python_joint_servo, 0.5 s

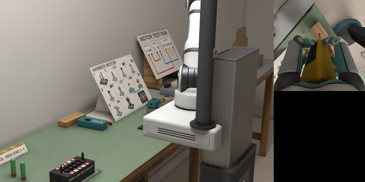R joints 67 32 86 0 61 -154, 290 -556 1059, 1 -2 -100, 6 100 -2, 34, tips 0 -29 145, 26 -11 145, 9 21 144, -4 23 143, -24 -5 145. Torso joints 722. Base. Camera -582 1463 1594, 50 -82 -27, -85 -52 0
arm.servo_j([1.178, 0.559, 1.503, -0.002, 1.061, -2.691])
arm.gripper.move(0.034)
arm.move_thumb(0.000, -0.029, 0.145)
arm.move_index(0.026, -0.011, 0.145)
arm.move_middle(0.009, 0.021, 0.144)
arm.move_ring(-0.004, 0.023, 0.143)
arm.move_little(-0.024, -0.005, 0.145)
torso.move(0.722)
base.move(0.000, 0.000, 0.000)

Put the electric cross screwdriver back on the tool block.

arm.servo_j([1.172, 0.577, 1.508, -0.014, 1.040, -2.602])
arm.gripper.move(0.019)
arm.move_thumb(0.000, 0.015, 0.112)
arm.move_index(-0.026, 0.005, 0.093)
arm.move_middle(-0.013, -0.022, 0.095)
arm.move_ring(0.016, -0.019, 0.096)
arm.move_little(0.025, 0.009, 0.093)
